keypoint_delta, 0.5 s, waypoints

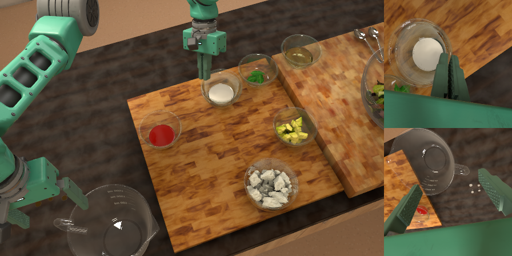R -279 632 188, 13 99 -7, -96 10 -27, 104. L 10 791 606, 0 86 -51, -80 30 51, 4. Camera 862, -3 87 50, 100 3 0

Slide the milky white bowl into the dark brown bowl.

R500500500 L500500500488505508512496492
